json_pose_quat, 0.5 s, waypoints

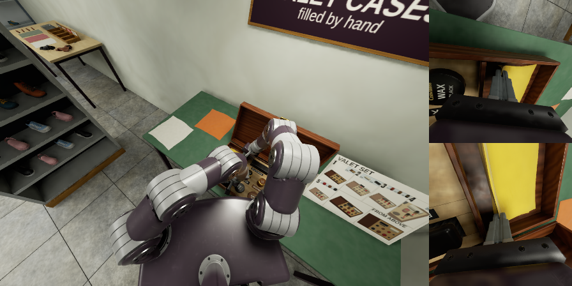R 461 -272 837, 24 23 -94, 67 67 33, 2. L 313 -123 836, 24 23 -94, 66 67 33, 2. Base. Head -8 55. Camera 13 -13 1672, 57 -8 -82, -14 -99 0
{"right": {"position": [0.461, -0.272, 0.837], "rotation": [0.069, 0.379, 0.910, 0.153], "gripper": 0.002}, "left": {"position": [0.313, -0.123, 0.836], "rotation": [0.069, 0.376, 0.911, 0.155], "gripper": 0.002}, "base": [0.000, 0.000, 0.000], "head": [-0.140, 0.960]}

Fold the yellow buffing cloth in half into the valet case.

{"right": {"position": [0.460, -0.274, 0.833], "rotation": [0.071, 0.379, 0.909, 0.160], "gripper": 0.000}, "left": {"position": [0.311, -0.125, 0.832], "rotation": [0.070, 0.377, 0.910, 0.156], "gripper": 0.000}}
